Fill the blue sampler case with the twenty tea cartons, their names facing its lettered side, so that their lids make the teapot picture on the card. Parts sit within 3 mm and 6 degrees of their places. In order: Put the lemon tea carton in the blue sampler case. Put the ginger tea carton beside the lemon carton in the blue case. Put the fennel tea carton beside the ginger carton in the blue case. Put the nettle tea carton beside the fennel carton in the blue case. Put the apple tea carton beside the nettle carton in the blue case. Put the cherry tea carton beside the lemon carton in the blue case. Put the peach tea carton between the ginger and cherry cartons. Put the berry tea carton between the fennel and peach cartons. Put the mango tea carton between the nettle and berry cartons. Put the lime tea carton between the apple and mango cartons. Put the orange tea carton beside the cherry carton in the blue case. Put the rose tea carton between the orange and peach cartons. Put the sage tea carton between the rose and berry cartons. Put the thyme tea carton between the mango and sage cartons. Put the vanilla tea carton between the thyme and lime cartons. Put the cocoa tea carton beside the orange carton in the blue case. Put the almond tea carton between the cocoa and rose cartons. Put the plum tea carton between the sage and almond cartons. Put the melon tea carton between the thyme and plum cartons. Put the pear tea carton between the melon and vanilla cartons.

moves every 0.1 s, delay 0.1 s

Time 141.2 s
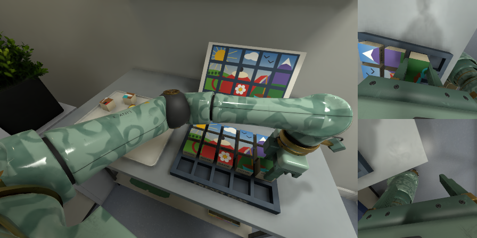C545 R595595246500600499587500451110e630544184 L568600300500600500467500406044e499555317 E530545

L500510499
L500508500
L499506499500500500510
L499503499500500500504
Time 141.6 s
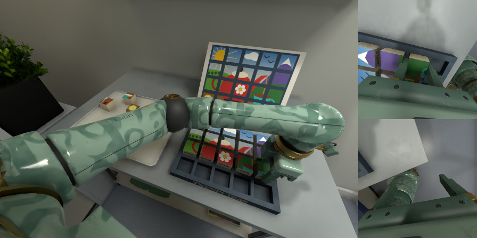C545 R595595246500600499587500451110e630544184 L568604300499600500467500406054e498558316 E530545

L500501500
hold
hold
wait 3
L499491500
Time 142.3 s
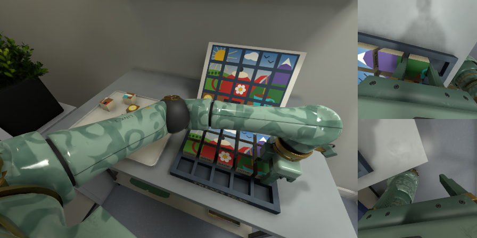C545 R595595246500600499587500451110e630544184 L568604300500600500467500406048e498558316 E530545

L499481500e500491503
L498473501
L494470503500500500514
L483475510
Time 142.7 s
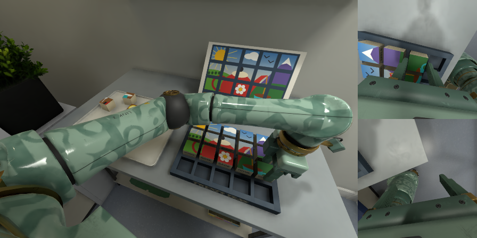C545 R595594246500600499587500451110e630544184 L567595300500600500467500406048e498551319 E530545

L471485518
L459493525
L451498530e452504526
L448500532499501500500
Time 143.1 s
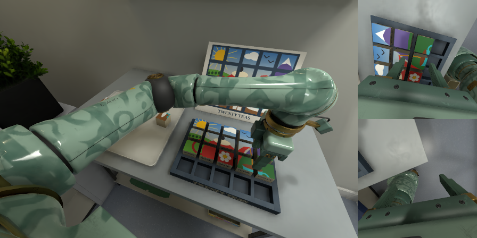C545 R595595246500600499587500451110e630544183 L553589309500600501467501406062e482549329 E530545

L447501532
L447501532
L447500532e446503510
L447500532e446505505
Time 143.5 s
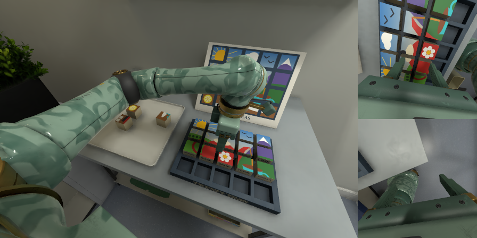C545 R595595246500600499587500451110e630544183 L530589323501600500466500406062e457551336 E530545

L447501532e447503501
L446501532e448502498
L446501532500501501500e449502494
L447500533e452501490
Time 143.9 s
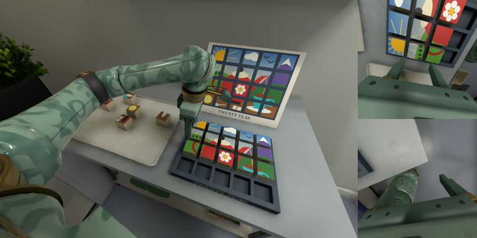C545 R595595246500600499587500451110e630544183 L507589337501600500466500406062e434552335 E530545

L447500533e456499488
L446501532e458500486
L447501532e462499485
L447501532e466498484
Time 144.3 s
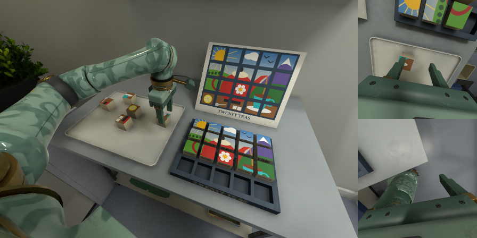C545 R595595246500600499587500451110e630544184 L487589349501600500465500406062e419553330 E530545

L447502532e471498484
L449504531
L452506529501501501500
L461508524
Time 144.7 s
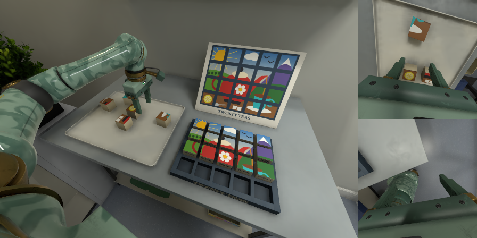C545 R595595246500600499587500451110e630544184 L461591365501600499465500406062e404552322 E530545

L472507517
L484505509
L494502503
L499501500
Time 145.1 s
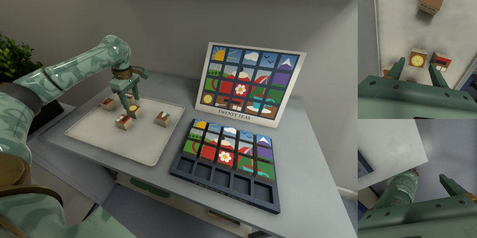C545 R595595246500600499587500451110e630544184 L451594371500600500464500407062e401552320 E530545

hold
hold
hold
L500504499
L501509499
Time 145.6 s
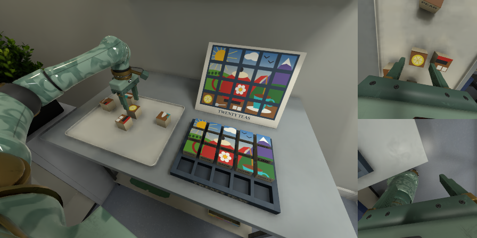C545 R595595246500600499587500451110e630544184 L451594371500600500464500407062e401552320 E530545

L501516499
L500521499
L499518499
L499510499500500500478
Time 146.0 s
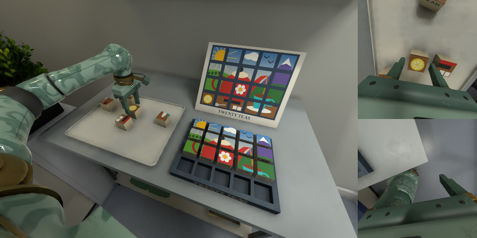C545 R595595246500600499587500451110e630544184 L451602371500600500464500407062e401555319 E530545

L500503499
hold
hold
L500492500
